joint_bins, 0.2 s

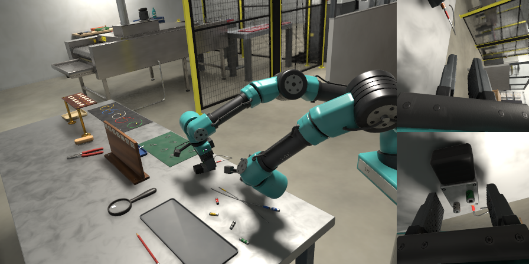R joints -4 66 49 -22 83 -1, 785 -247 34, -24 -6 -97, 24 -97 0, 65. L joints -11 56 86 86 51 101, 663 -106 81, 19 -96 -22, -48 -29 83, 20. Camera 855 826 673, -4 -91 -42, -99 9 -11

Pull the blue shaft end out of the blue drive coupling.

126 124 126 135 134 131 75 125 124 123 86 130 122 55
